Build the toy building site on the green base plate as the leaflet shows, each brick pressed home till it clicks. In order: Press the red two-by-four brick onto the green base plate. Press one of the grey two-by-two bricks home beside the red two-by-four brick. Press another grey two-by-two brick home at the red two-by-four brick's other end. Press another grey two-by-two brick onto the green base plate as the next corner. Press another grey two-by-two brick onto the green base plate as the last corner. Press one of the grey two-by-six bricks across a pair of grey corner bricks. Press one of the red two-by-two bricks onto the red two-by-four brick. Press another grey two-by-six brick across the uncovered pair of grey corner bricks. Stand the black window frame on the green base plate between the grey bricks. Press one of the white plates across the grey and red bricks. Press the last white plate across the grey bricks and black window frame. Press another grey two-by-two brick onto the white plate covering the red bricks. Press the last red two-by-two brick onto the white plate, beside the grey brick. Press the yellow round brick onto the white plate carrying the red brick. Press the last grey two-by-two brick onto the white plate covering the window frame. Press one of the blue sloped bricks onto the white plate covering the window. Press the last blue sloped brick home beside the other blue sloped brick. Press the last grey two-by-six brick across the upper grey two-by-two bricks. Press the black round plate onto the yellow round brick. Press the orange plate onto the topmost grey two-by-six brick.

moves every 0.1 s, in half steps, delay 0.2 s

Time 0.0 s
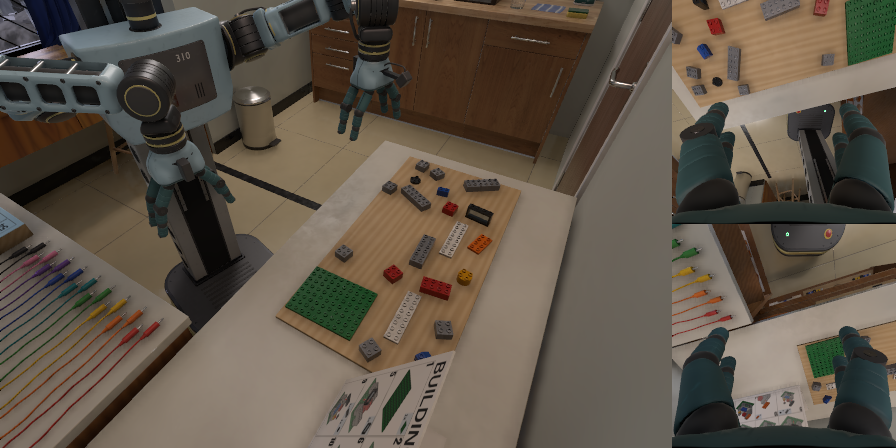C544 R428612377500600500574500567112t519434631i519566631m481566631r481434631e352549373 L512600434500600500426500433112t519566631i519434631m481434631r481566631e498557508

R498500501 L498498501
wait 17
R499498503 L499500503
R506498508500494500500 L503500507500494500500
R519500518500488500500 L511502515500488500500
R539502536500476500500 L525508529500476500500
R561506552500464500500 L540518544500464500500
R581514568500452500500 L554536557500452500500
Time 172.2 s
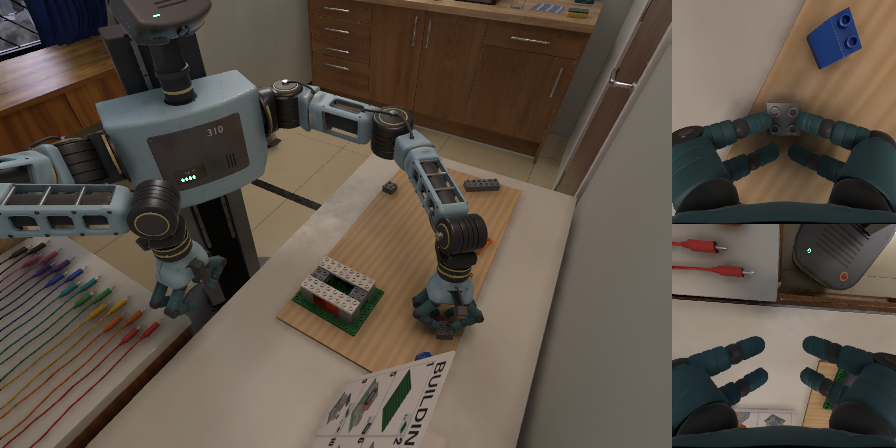C544 R428645352500600500546500589032t519476609i519524609m481524609r481476609e353578343 L546670352499597477400500506020t519517609i519481609m481488608r481511608e524609437

L499480503m500503498r500497498
L495462504500502500500
L474432506500508500500
L448412511500516500500t500494497i500510494m500499501r500501501
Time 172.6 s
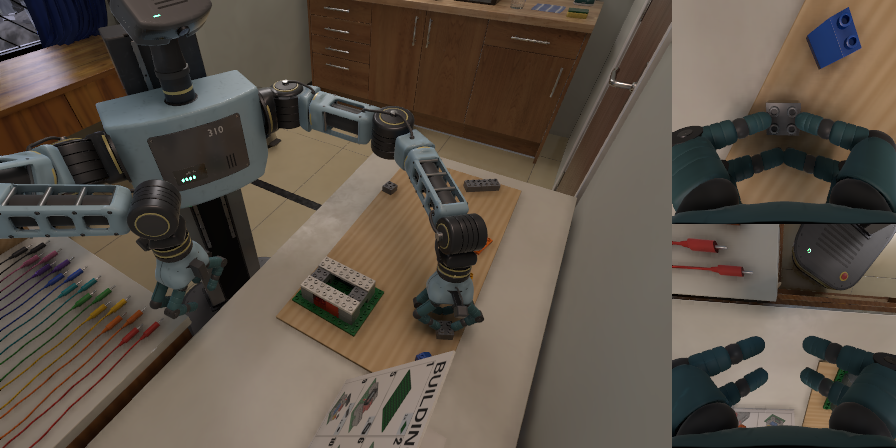C544 R428645352500600500546500589032t519476609i519524609m481524609r481476609e353578343 L547669352499597477400500505020t519517609i519481610m481493604r481506604e524608437

L409416516500530500500t500496499i500508496m500497503r500504503
L377438523500540500500t500496498i500509495m500498502r500503502
L349464529500550500500t500495497i500510494r500500501
L335482530501554502500t500494496i500511494m500502499r500498499
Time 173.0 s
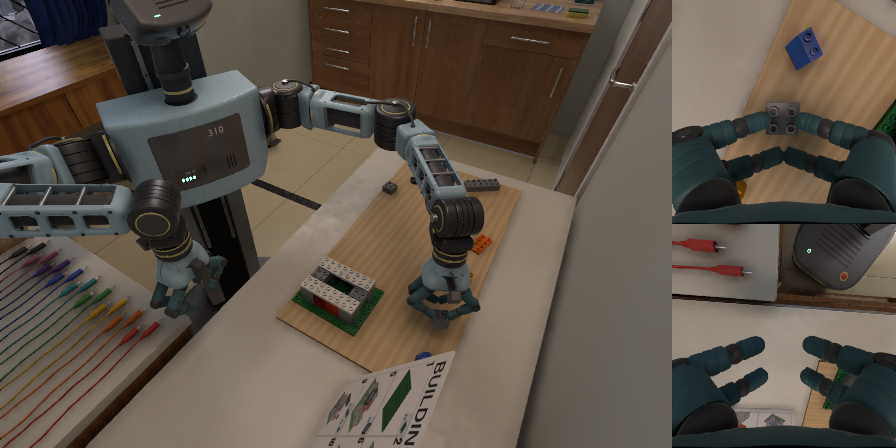C544 R428645352500600500546500589032t519476609i519524609m481524609r481476609e353578343 L539658353497597477401501514020t519517610i519481610m481492606r481508605e526603442

L335494530503556501500t500493496i500512493m500503498r500497498
L347498529503552501500t500492495i500513492m500504497r500497498
L377500523501542502500i500513491r500497498
L410500518501530502500
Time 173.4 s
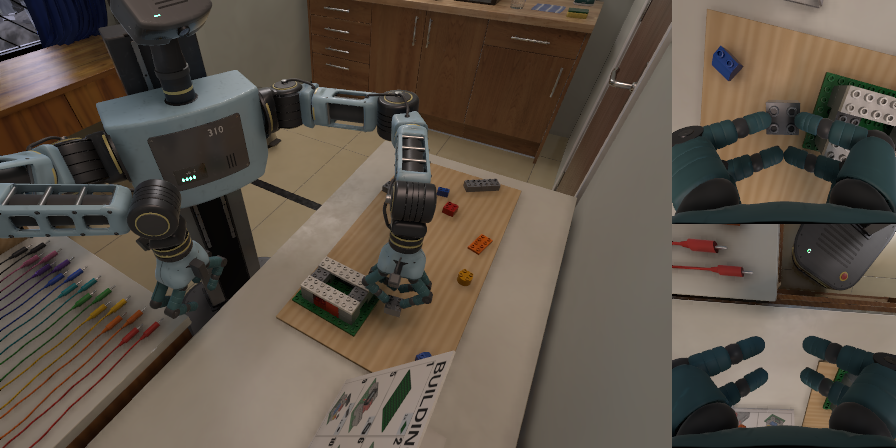C544 R428645352500600500546500589032t519476609i519524609m481524609r481476609e353578343 L515655357492597479408501540020t519517610i519481610m481493605r481507605e527603445

L444500512501518502500
L471500508501510502500t500493496i500512493m500500499r500499500
Lt500495498i500509495m500497502r500503502
Lt500496498i500507496
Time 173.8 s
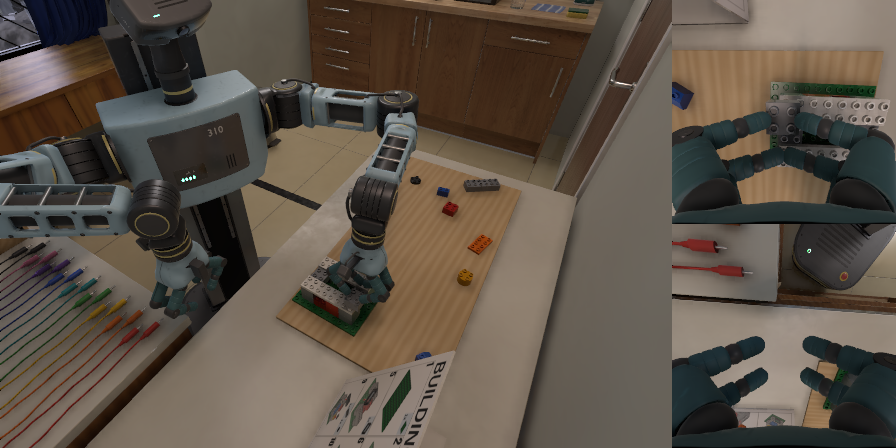C544 R428645352500600500546500589032t519476609i519524609m481524609r481476609e353578343 L502655360489597481416501554020t519517610i519481610m481494605r481506605e527603445

hold
hold
L498502501499500498500
L496502500498500494500
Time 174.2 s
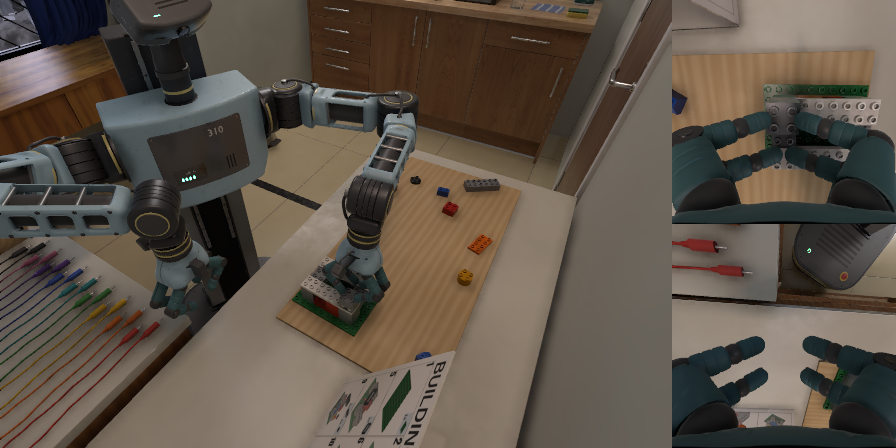C544 R428645352500600500546500589032t519476609i519524609m481524609r481476609e353578343 L501655360488597481417500555020t519517610i519481610m481491606r481509606e527603445

L496504500e498494496
Le498494496
L498504501
L499506503
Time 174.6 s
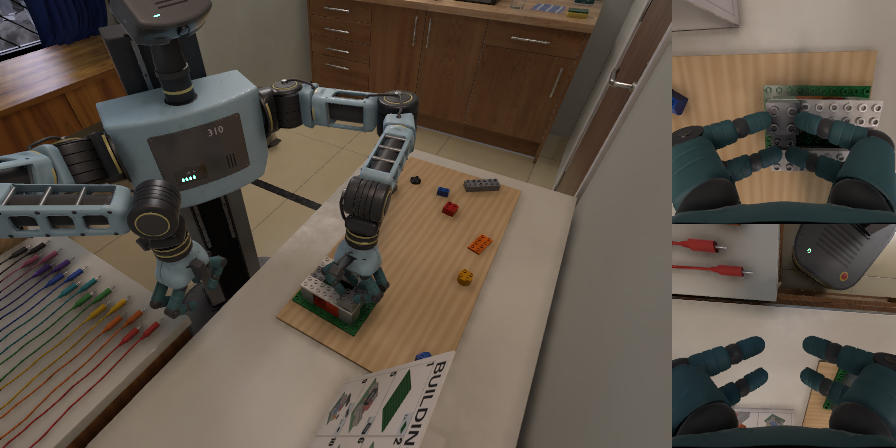C544 R428645352500600500546500589032t519476609i519524609m481524609r481476609e353577343 L501656360490598480417502555020t519517610i519481610m481491606r481509606e527602444

L499508503
L499510503
L499514503i500508495
L500520500t500495497i500509494m500501499r500499499
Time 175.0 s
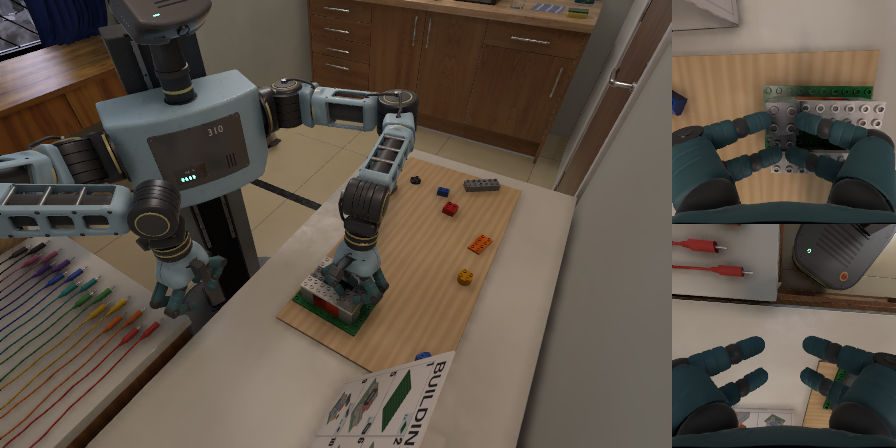C544 R428645352500600500546500589032t519476609i519524609m481524609r481476609e353577343 L501656360490597480417503555020t519517610i519481610m481491606r481509606e527602444

L500524500500500500500i500511494m500502498r500498498
L500528500t500494497i500512494m500503498r500497498
L500528500t500493497i500512494m500503498r500497498
Lt500492496i500513493m500503498r500497498
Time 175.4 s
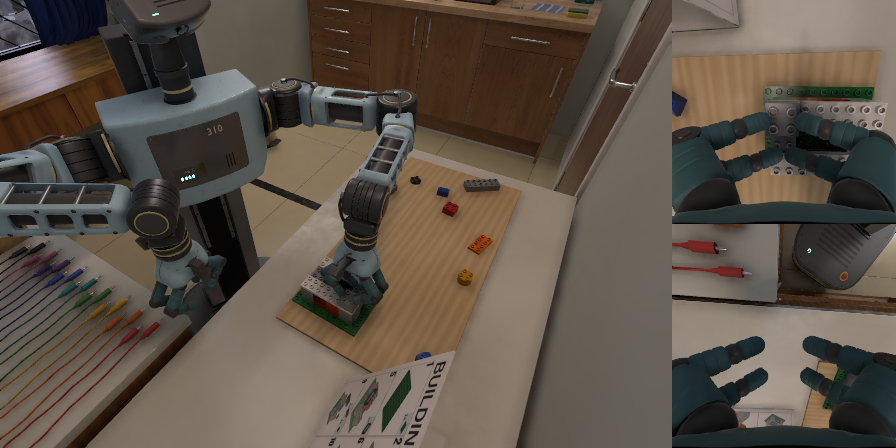C544 R427645352500600500546500589032t519476609i519524609m481524609r481476609e353578343 L500657360490597478417504555020t519517608i519481608m481492605r481508605e527603445

L500520500
L501514502
L501506502
L502502504
L501498502
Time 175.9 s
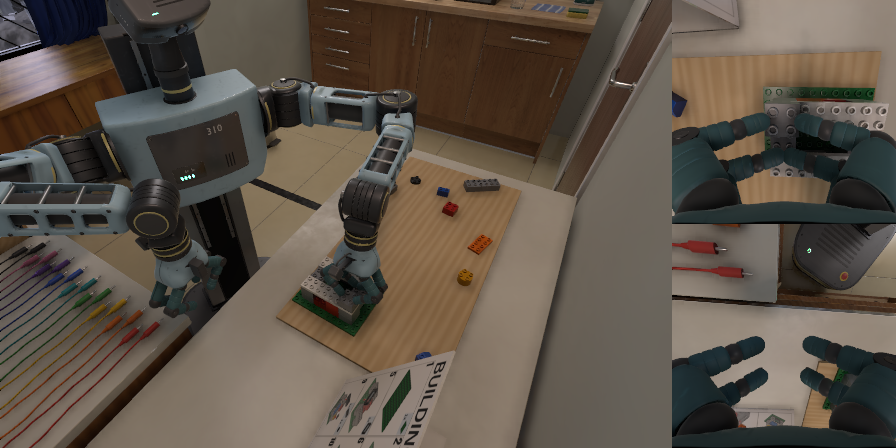C544 R427645352500600500546500589032t519476609i519524609m481524609r481476609e353578343 L500657360490597478417504555020t519517607i519480608m481493604r481507604e527603445

L501496502
hold
L499498503
hold
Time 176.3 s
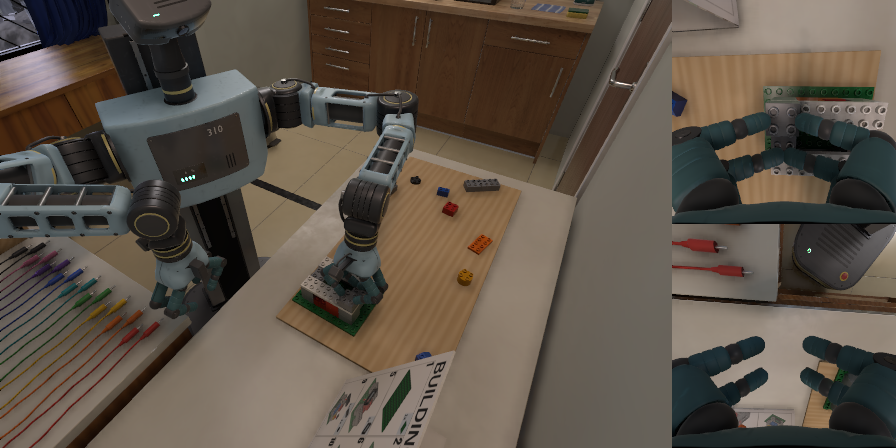C544 R428645352500600500546500589032t519476609i519524609m481524609r481476609e353578343 L501657360490597479417503555020t519517608i519481609m481493604r481507604e527603445

Lt500493496i500512493m500501500r500499500
Lt500495498i500509496m500497502r500502502
Lt500496498i500508496r500503502
hold
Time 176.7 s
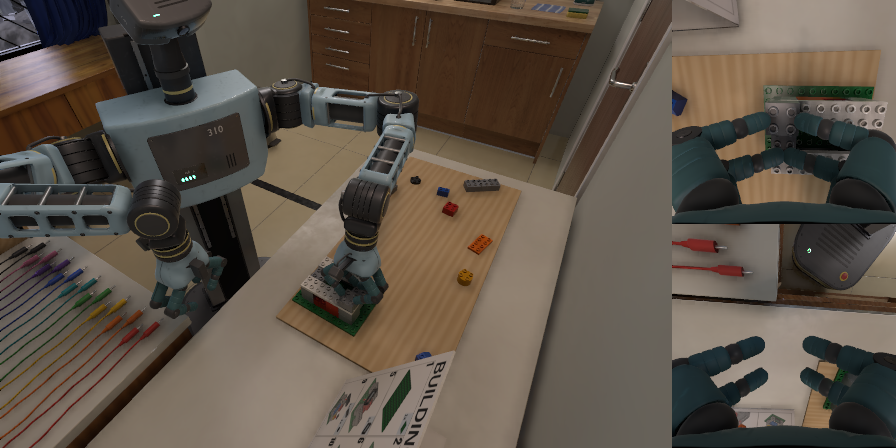C544 R428645352500600500546500589032t519476609i519524609m481524609r481476609e353578343 L501657360490597480417503555020t519517608i519481610m481493605r481507605e527603445

L498496501t500496498
L498494501
hold
L499494503
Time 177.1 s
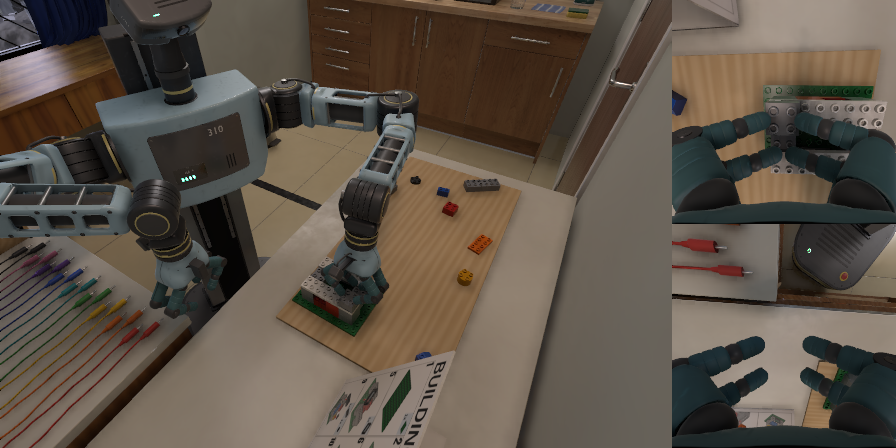C544 R428645352500600500546500589032t519476609i519524609m481524609r481476609e353578343 L501656360490597480417503555020t519517609i519481610m481491606r481509606e527602445

L499496503494498500500
L498498501488498503500
hold
L498500501493498503500
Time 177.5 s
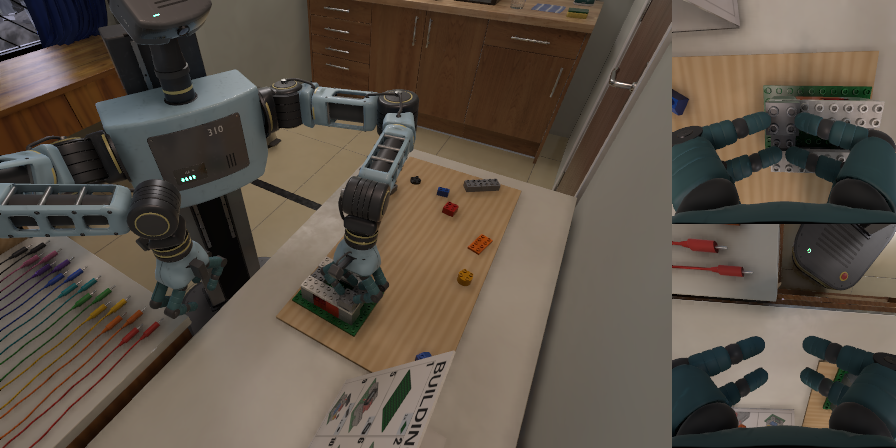C544 R428645352500600500546500589032t519476609i519524609m481524609r481476609e353578343 L500656360490597478416504555020t519517609i519481610m481491606r481509606e528602446

hold
hold
hold
L501500502501500502500
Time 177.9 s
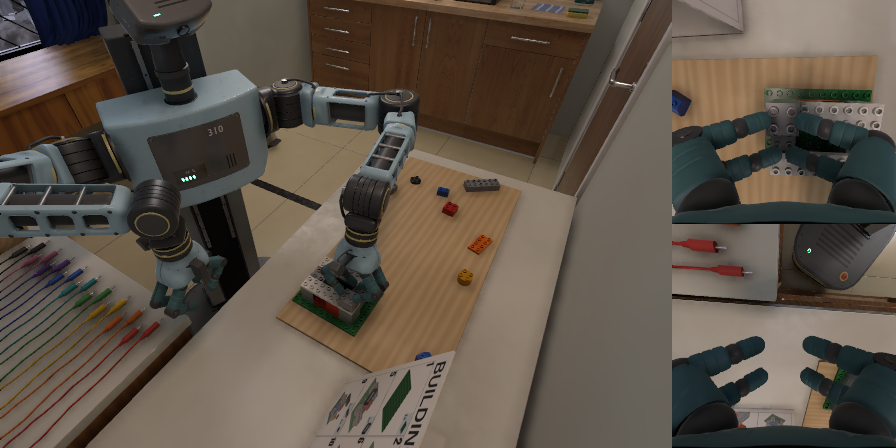C544 R428645352500600500546500589032t519476609i519524609m481524609r481476609e353578343 L500656359489596475416504554020t519517609i519481610m481491606r481509606e528603447

L502502504
hold
L499506503501500502500
L499508503
L498510501
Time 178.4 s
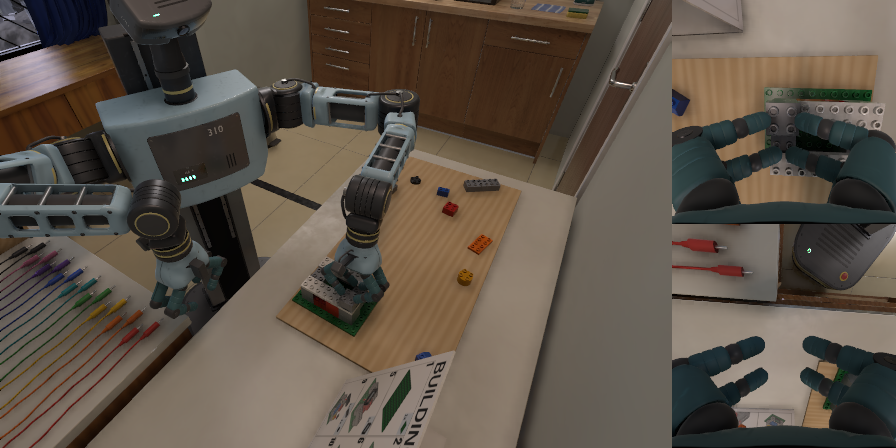C544 R428645352500600500546500589032t519476609i519524609m481524609r481476609e353578343 L501656360488596475416503554020t519517609i519481610m481491606r481509606e528603447

L498512501
L498514501i500508495
L498518501t500495497i500509494m500501499r500499499
L498522501t500494497i500511494m500502499r500498499
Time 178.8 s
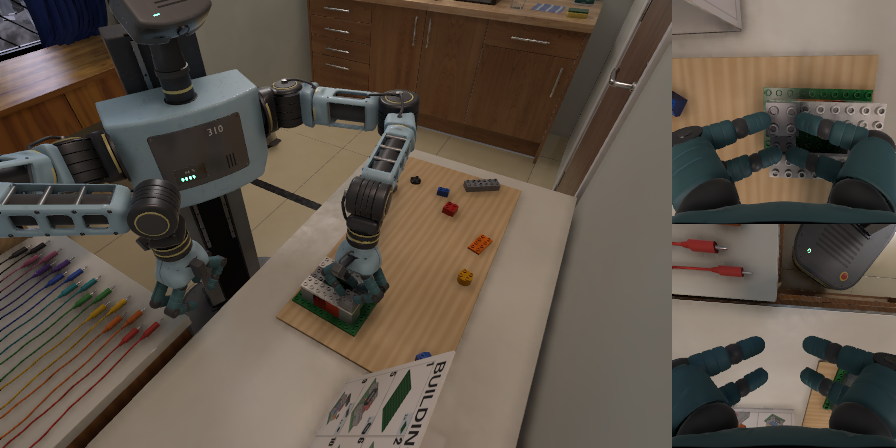C544 R428645352500600500546500589032t519476609i519524609m481524609r481476609e353577343 L500657360487596475416503554020t519517609i519481609m481491606r481509606e528604447

L497522499i500512494m500503498r500497498
L497524499t500493497i500513493m500503498r500497498
L499524498i500514492m500503497r500497497
Lt500492496i500514493m500502498r500497498
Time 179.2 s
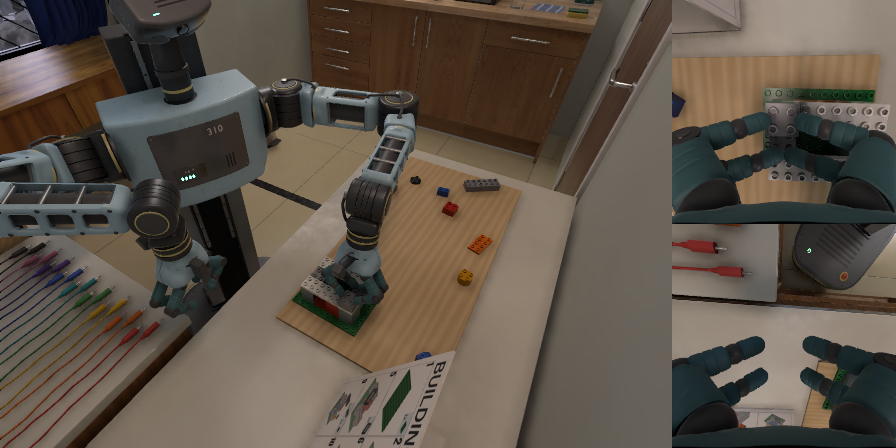C544 R428645352500600500546500589032t519476609i519524609m481524609r481476609e353578343 L500658360487596474416504554020t519516608i519480609m481493605r481507605e528604447

L499518498m500502499r500498499
L500514500
L500508500
L501504502
L501498502
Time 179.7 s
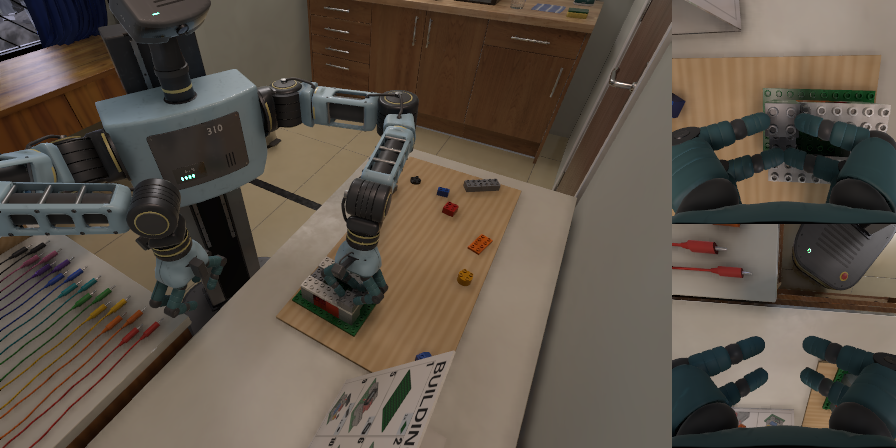C544 R428645352500600500546500589032t519476609i519524609m481524609r481476609e353578343 L500658360487596474416504554020t519517607i519480608m481493604r481506604e528605447

L499494503502500499500
L499492503
L498490501
hold
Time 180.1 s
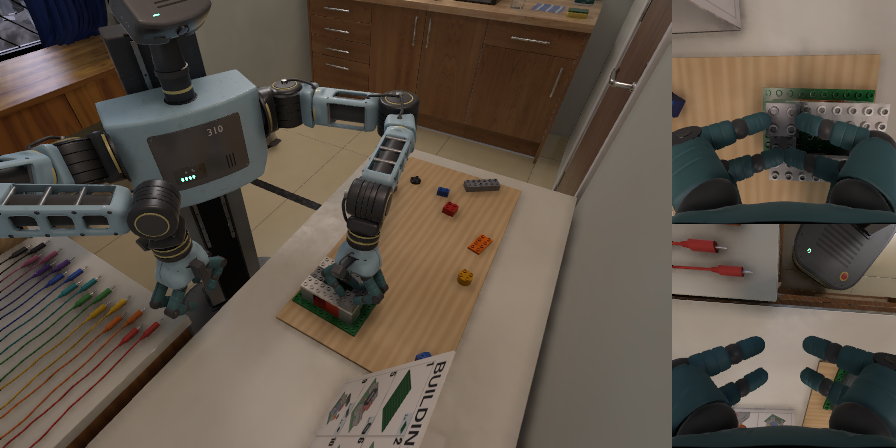C544 R428645352500600500546500589032t519476609i519524609m481524609r481476609e353578343 L501658360487596475416503554020t519517608i519481609m481493604r481506604e528604447

Lt500493496i500512493m500501500r500499500
Lt500495497i500508495m500497501r500502501
Lt500495498i500507496m500497502r500503502
L499498503
